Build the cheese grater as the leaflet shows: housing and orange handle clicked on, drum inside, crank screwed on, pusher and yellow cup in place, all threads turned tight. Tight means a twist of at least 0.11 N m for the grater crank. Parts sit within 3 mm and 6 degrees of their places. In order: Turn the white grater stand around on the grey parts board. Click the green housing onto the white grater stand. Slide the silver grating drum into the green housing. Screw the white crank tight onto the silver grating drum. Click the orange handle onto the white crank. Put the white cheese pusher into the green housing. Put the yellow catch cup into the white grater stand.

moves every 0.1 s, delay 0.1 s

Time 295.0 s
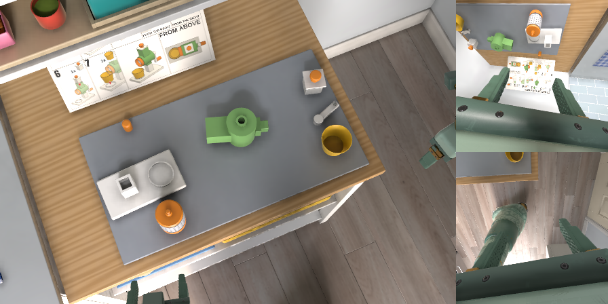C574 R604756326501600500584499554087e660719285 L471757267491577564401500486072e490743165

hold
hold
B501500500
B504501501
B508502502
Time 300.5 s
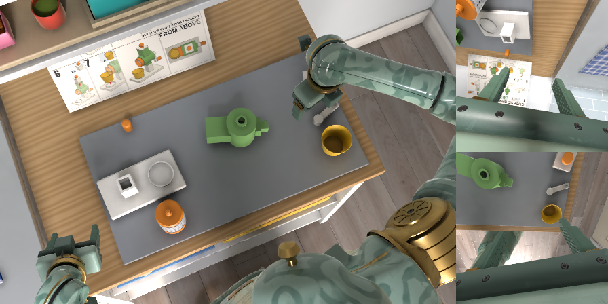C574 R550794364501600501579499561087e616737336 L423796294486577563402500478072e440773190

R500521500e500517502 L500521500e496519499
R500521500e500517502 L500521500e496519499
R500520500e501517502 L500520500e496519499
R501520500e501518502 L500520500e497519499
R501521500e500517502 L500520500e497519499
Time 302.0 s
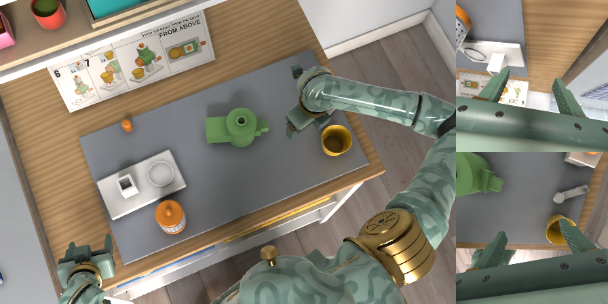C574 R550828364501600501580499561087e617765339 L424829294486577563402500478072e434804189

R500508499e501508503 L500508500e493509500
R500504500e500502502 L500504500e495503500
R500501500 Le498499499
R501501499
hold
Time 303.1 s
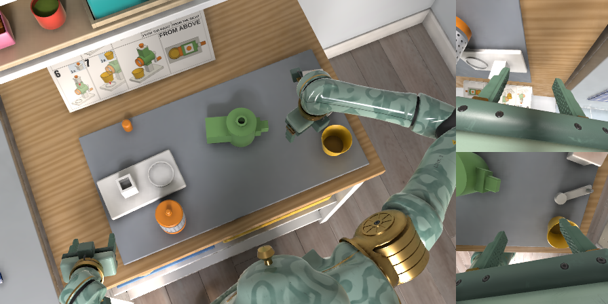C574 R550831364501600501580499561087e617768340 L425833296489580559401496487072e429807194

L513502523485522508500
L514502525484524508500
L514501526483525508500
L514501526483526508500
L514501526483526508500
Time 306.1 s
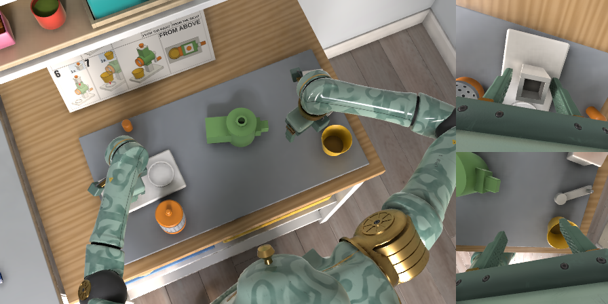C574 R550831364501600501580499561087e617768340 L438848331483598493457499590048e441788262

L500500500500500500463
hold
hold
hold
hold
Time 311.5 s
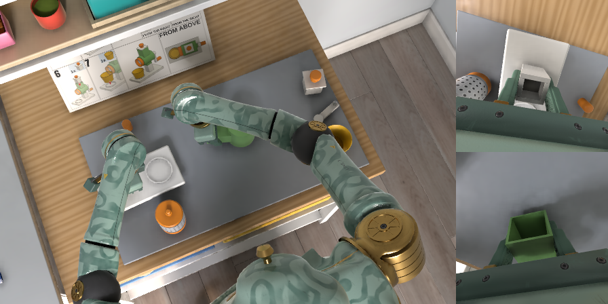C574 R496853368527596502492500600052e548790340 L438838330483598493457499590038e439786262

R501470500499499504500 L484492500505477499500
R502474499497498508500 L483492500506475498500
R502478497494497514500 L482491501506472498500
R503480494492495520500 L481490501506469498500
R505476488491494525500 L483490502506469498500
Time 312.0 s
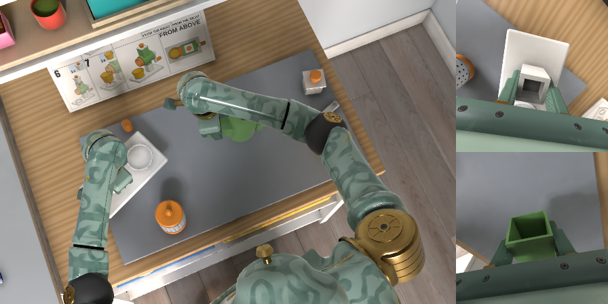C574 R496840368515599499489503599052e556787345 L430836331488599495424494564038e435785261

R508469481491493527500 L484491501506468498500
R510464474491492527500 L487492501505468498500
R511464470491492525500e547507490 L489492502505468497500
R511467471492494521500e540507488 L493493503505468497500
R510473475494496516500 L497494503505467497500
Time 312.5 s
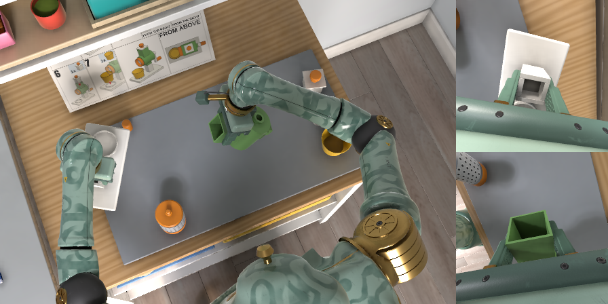C574 R500824358470594482473509596052e582791343 L422833332494600498401494509038e433782261

R506484485496498509500 L501496504504467497500
R502495494 L505496505503468497500
R500499498499500501500 L509497505503468497500
L512498505503468497500
R501499499 L518500506503468496500
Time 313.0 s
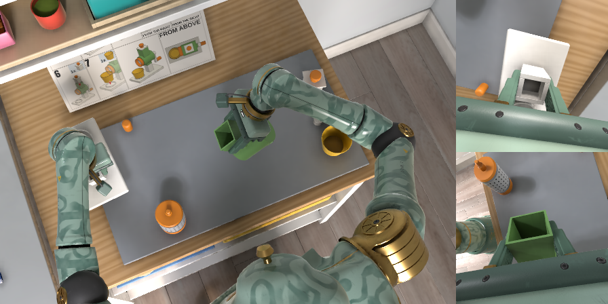C574 R503817351456587475468511594052e591792341 L423832334499600502414500449038e433782261

L522500506502468496500
L526501507501468496500
L528502508501468496500
L532503508501468496500
L536503507500467495500
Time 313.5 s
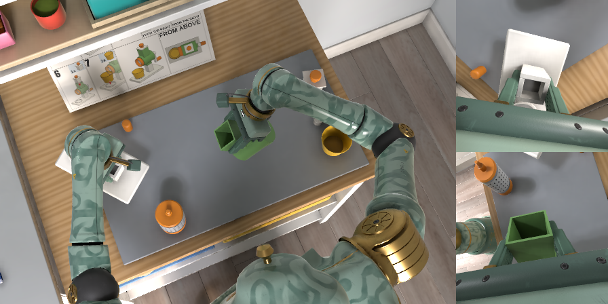C574 R503817351456586475468511594052e591792340 L434835338506600505459507409038e438785263

L539504508500468495500
L541505509499468495500
L541505508498469496500
L540505507498471496500
L536504507498475496500
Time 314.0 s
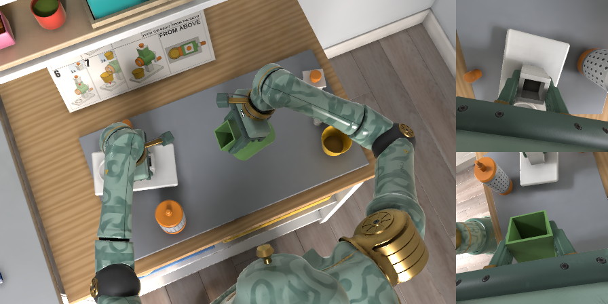C574 R503817351456586476468511594052e591792340 L455839343511599508519506402038e448789266

L531504506498479497500
L522507504499485498500
L515511502499490499500
L506512500499495500500
L502512499
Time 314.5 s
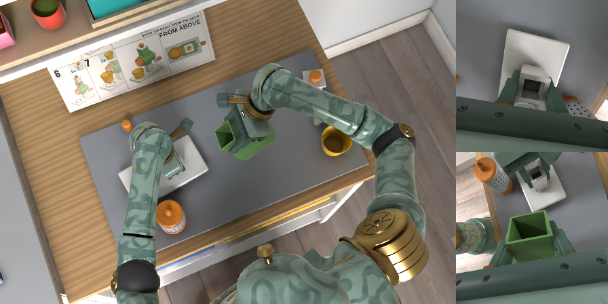C574 R503817351456586476468511594052e591792340 L469844346514598510552501415038e457791268

L500510498
L500507498
L500503499
hold
hold
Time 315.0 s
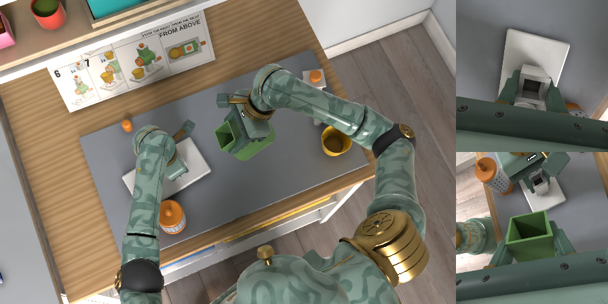C574 R503817351456586476468510594052e591792340 L470849346514598510553501415038e459791268

hold
hold
hold
R500499501
hold
hold
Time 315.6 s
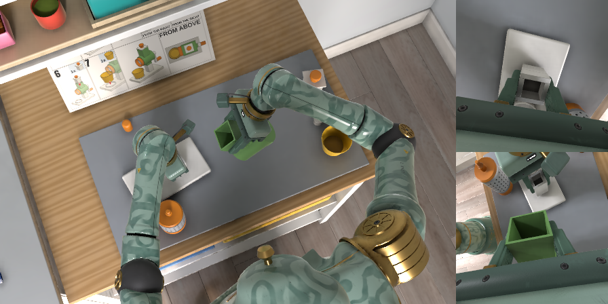C574 R503817351456586476468510594052e591792340 L470849346514598510553501415038e458791268

hold
L500506499499499500534
hold
R500500500
hold
L499490498
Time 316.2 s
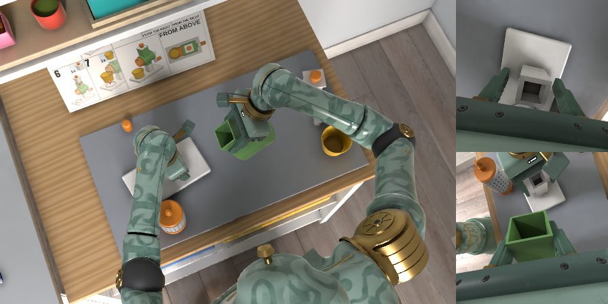C574 R503818352456586476468511594052e591792340 L470850346514599509554500416072e459791269

L496475496
L495468495501501497538
L496472495503501493500
R493496500500499503500 L498479495505501488500
R481489501499497508500 L498483493507501482500
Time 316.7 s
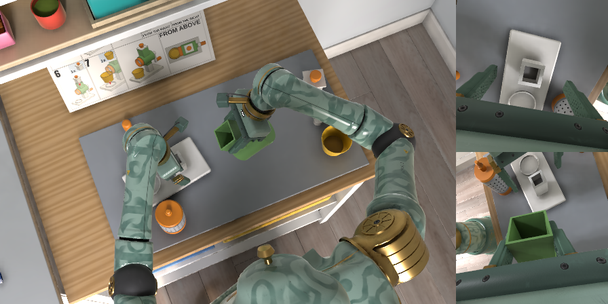C574 R502817351456586475468510594052e591792340 L468838344521597513553499415110e455792266

R469483501498495513500 L497483491511500478500
R460479499497493518500 L494480489514499474500
R456478497495493523500 L489479487517498473500
R454478494492493527500e466522484 L484479485519495473500
R457483491490494527500 L480482483519493474500
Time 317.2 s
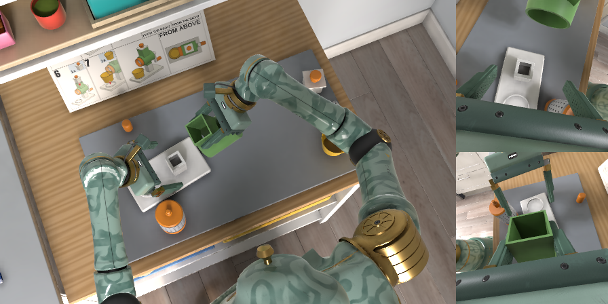C574 R483808351435567464455504589052e580797339 L465828339558574535554498416110e448803253

R463489487490495525500 L476486481518491477500
R470494485491496521500 L474492481516490482500
R476497484491497518500 L475497482513490485500
R484499488493498513500 L481500488509492490500
R493500494 L491501495504496495500
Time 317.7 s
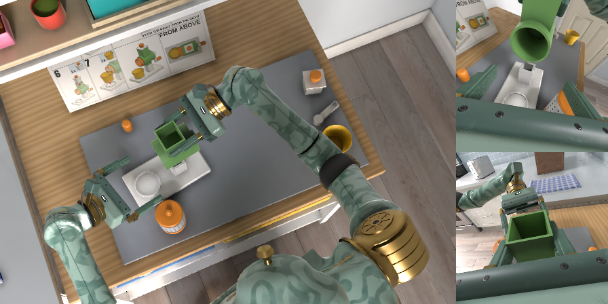C574 R466804344419529449447500585052e564807328 L452823329570537562566500425110e448814234

hold
R501499500
R501499499500500500500 L501500499
R501501499
R503505499
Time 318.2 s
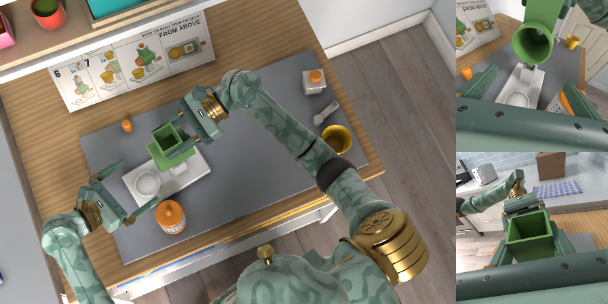C574 R465804343419526448446500584052e563808326 L451823329569534564568500426110e449815231

R504507500
R504508500
R502508499
R501508499501501500500
R500508499
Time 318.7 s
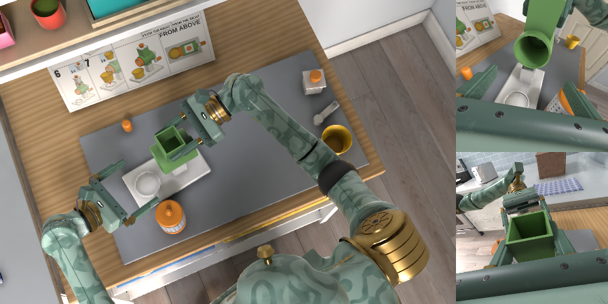C574 R467808343419526448446500584052e564810325 L451823329569534564568500426110e449815231

R500508500
R500506500
R500503500
hold
hold
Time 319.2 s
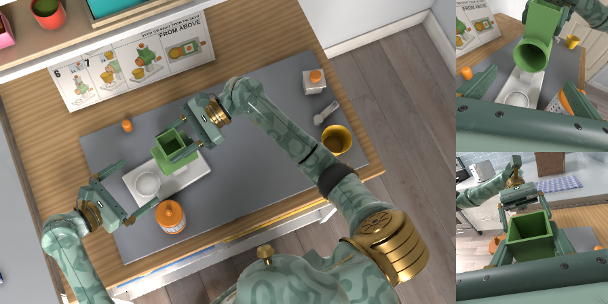C574 R467812343418527449447499585052e564811324 L451823329569534564568500426110e449815231

R500502500
R500506500
R501508500
R500509500
R500512500
R500514500
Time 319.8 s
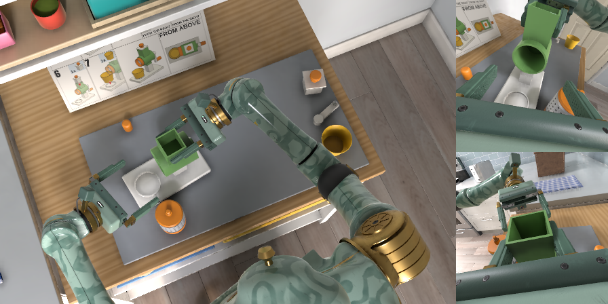C574 R467813343418526449447500585052e564811323 L451823328569534564568500426110e449815231

R501514500
hold
R501510500
R501505500
R502500500e499503497
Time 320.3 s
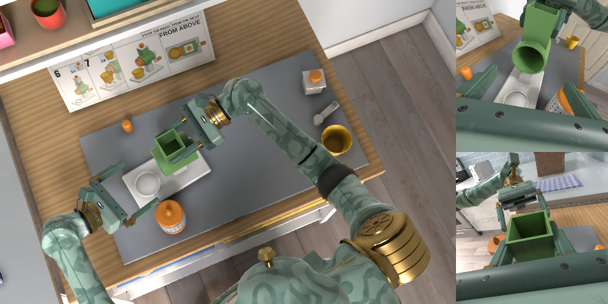C574 R466813343418527449447500585052e564810323 L451823328569534564568500426110e449815231

R502496500 Le503500502
R502495499
hold
hold
hold
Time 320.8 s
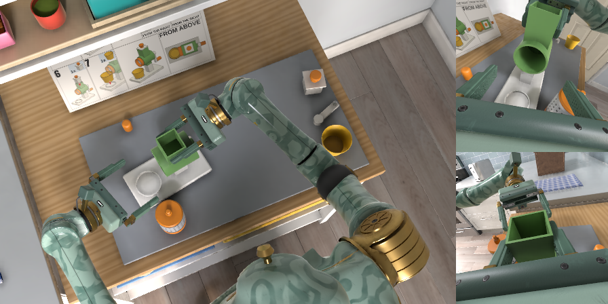C574 R467813343418527449447499585052e564811323 L451823329569534564568500426110e450815232

R500499500
R500502500499500501526
hold
R500503499
L500500500
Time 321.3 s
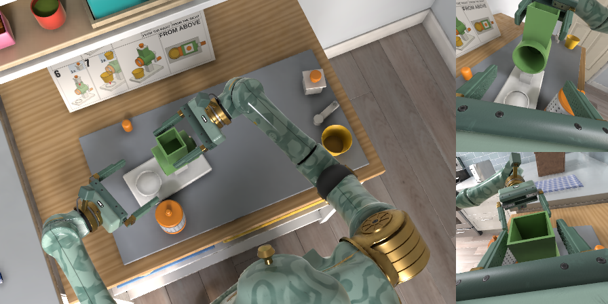C574 R467813343418527449447500585078e563811323 L451823329569534564568500426110e450815232

R503500501
R514495508
R524489514500500500520
R523481511501499499500
R515474503501499497500
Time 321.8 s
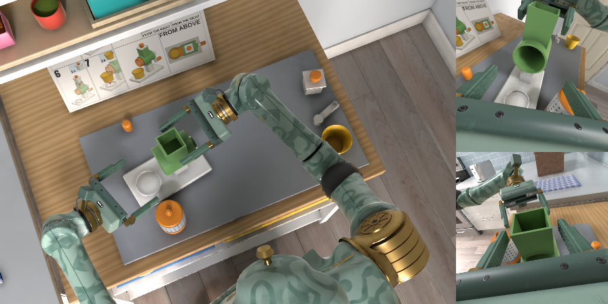C574 R472811346418527449447500585096e567810325 L451823329569534564568500426110e450815232

R506466495501499496500
R501461489501499495500
R500454485502499492500e501482521
R501448481503499490500
R501446476504500488500
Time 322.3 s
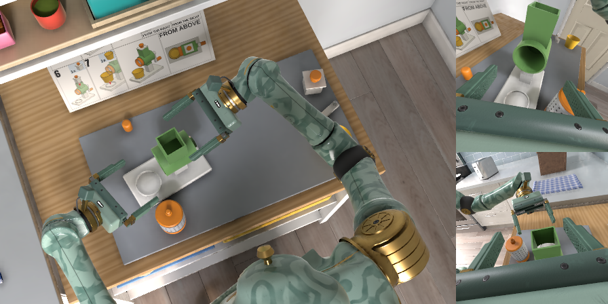C574 R475792344422535449446502584098e572803334 L451823329569534564568500426110e450815232

R501450472504501486500
R502461468506503484500
R503479465508505483500e491465522
R503512466508507486500e495487507
R504541471508509489500e503509495
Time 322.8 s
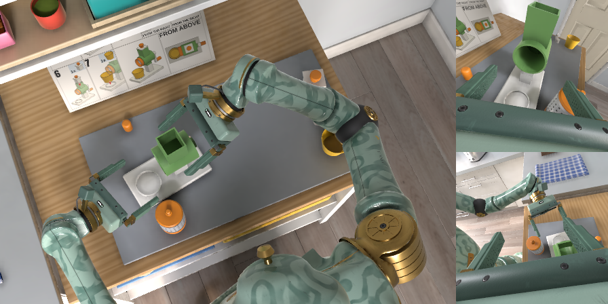C574 R476771329432560458452507587098e569783349 L451823329569534564568500426110e450815232

R504556478506509492500e508525485
R503559484505507495500e511533478
R502561487504506497500e514537472
R502562489503506498500e516537469
R502556491502506499500e516532469
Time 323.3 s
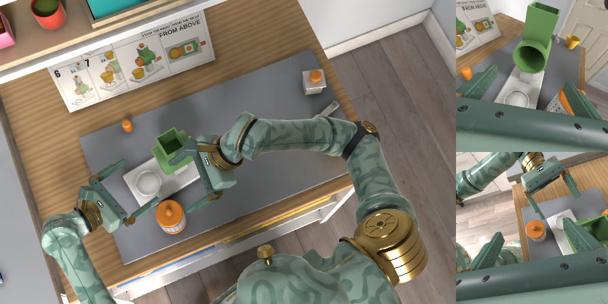C574 R478798318436573475466503594098e573796341 L451823329569534564568500426110e450815232

R502550493502505499500e515526470
R501545495502504499500e514521472
R501540496502503500500e512517475
R501525498501502500500
hold
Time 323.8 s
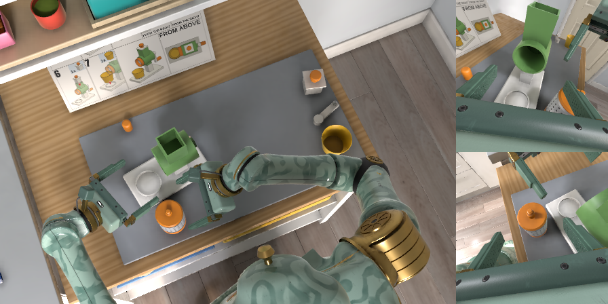C574 R478825314435574482473500596098e581809325 L451823329569534564568500426110e450815232

hold
R500499500
R499501499
R493509498
R486518496
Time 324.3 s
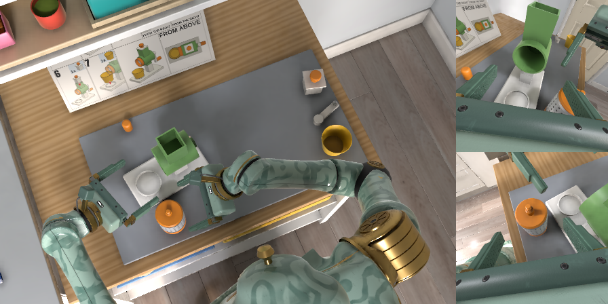C574 R478827314435574483474500597098e582810324 L451823329569534564568500426110e450815232

R482522495
R482521495
R483520496
R484519495
R487515496
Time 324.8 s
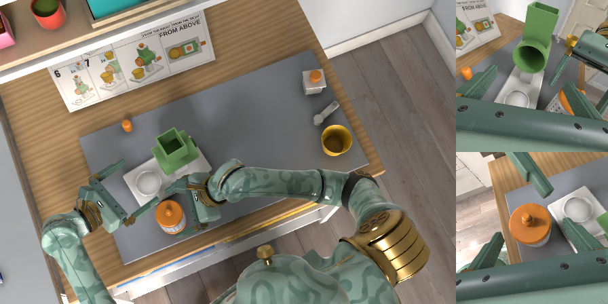C574 R470838312436575483474500597098e575814319 L451823329569534564568500426110e450815232

R490511497
R495506498
hold
hold
R500500500500500500460
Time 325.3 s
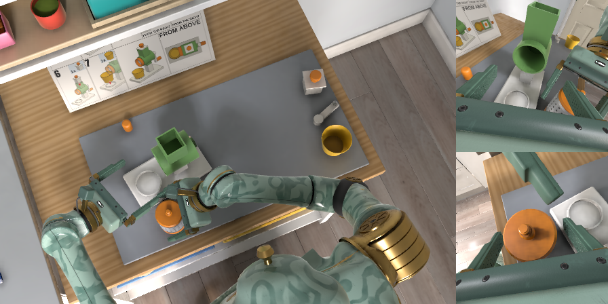C574 R465843310436574483474500597098e571815316 L451823329569534564568500426110e450815232

R500500500500500500460
R500499500500500500460
R500499500500500500460
R500499500500500500490
R500499499500500500490
R500499499500500500490
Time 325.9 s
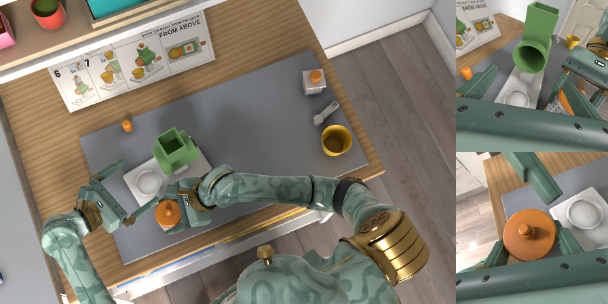C574 R465843310436575483474500597065e571815316 L451823329569534564568500426110e450815232

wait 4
R501487500
R500474499499500501500
R496467494496500503500e494498504
R492467488492500506500
R486464481486500511500
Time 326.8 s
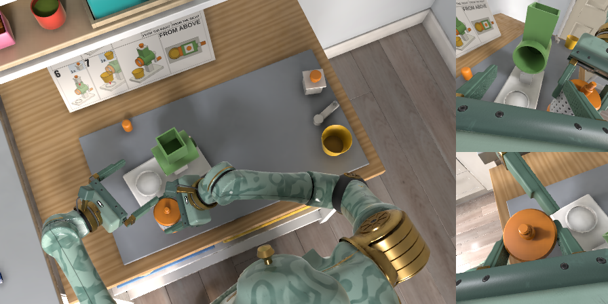C574 R465835309435573481474502597065e570814318 L451823329569534564568500426110e449815232

R485463478482501513500
R480450474478501519500
R478438474476500523500e492508483
R500499500500500500500 L500500500500500500500
R506520513509501493500 L502497499501500499500
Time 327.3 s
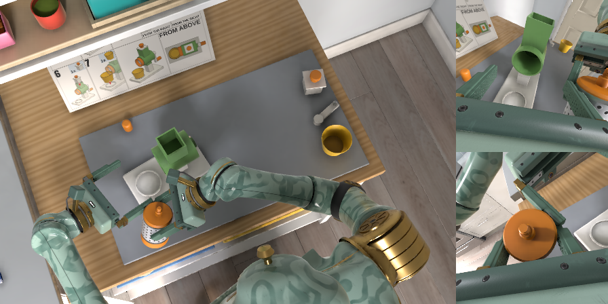C574 R458817300420547463477533591065e569817313 L448820327573533561565495424109e445813232

hold
R499500503499502500500
hold
L501498498501500500492
L494496497
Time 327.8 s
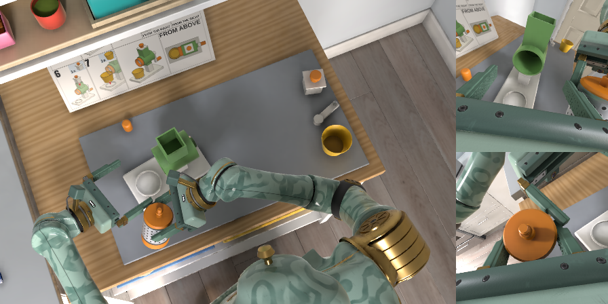C574 R460822303423555467479527594065e569816315 L449819327572532561566496425109e446813232

L481493495
L471491493
L469491493
L477494495e487492502
L490497498
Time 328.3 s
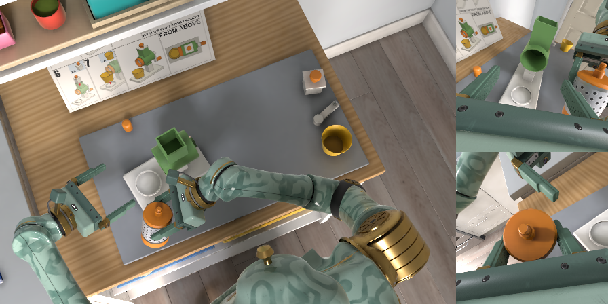C574 R459822303423555468480527594065e569816315 L438816325573531561565496425101e439810231

hold
hold
R500498499499500501500 L500499499
R496489496495501504500
R491477492490502508500
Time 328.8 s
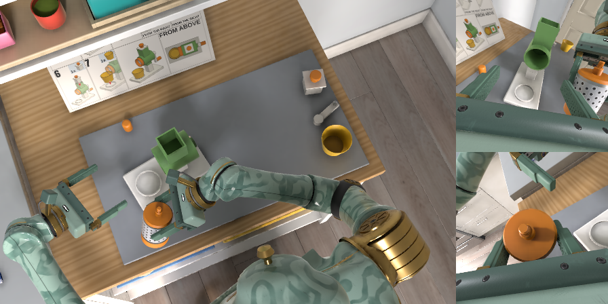C574 R459822303423554467480527594065e569816315 L436815324573531561565496424101e437809232

R489467489486502512500e496506487
R490460490483502515500e497507484
R492453494480503518500e498507482
R494449500478505519500
R499449507478507520500
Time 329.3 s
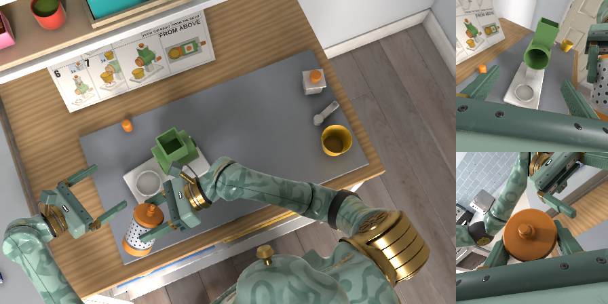C574 R454804299412525460475547585065e568819309 L435815324573531561565496424101e437809232

R503449514477508520500 L501498499
R508454521477509520500e500508473 L503487493504500503500
R511459526478510519500e498508470 L505475486509501506500
R514466528480511517500e499506471 L506464480513502508500
R516473529483511515500e499504473 L506457477515502510500
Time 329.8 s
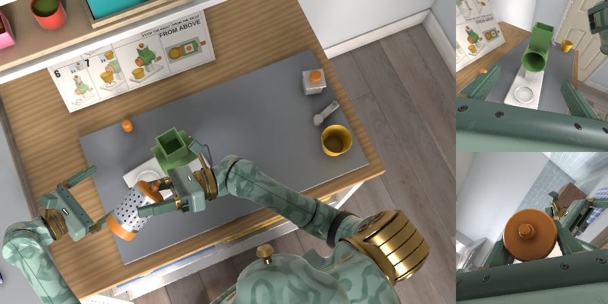C574 R456779308406478473466568565065e567822297 L437810321572531563565503424101e438811229

R516481527485509512500e499503476 L507451475517503511500
R515487524488508509500e498502479 L508446473519503512500
R509493514493505505500e498501487 L508447473519503512500
Re499501495 L508452475517503511500
L507458479515503510500
